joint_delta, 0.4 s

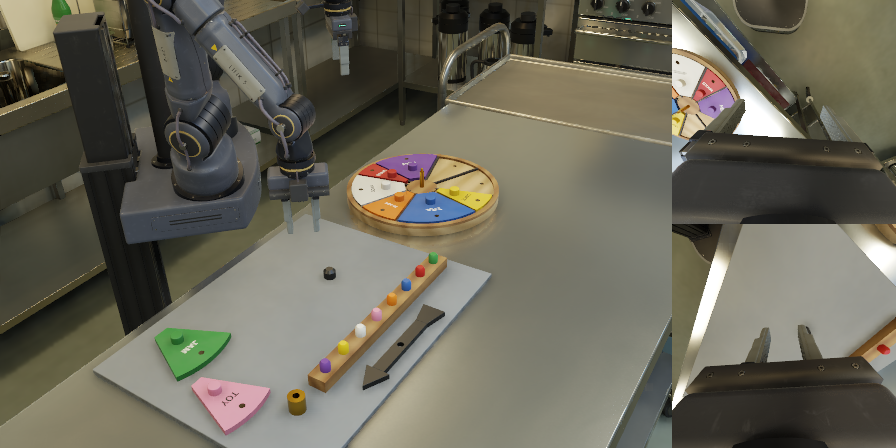R joints 29 0 -16 126 -21 41 66, 240 -420 948, 1 1 -100, 99 -12 1, 39. L joints -28 19 -5 99 -18 71 30, 413 113 1078, 0 0 -100, 0 100 0, 110. Torso joints 537. Base. Camera 147 -1597 1666, 11 85 -52, 98 -17 -6

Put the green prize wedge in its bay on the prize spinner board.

R603477376471578496285500 B500500500
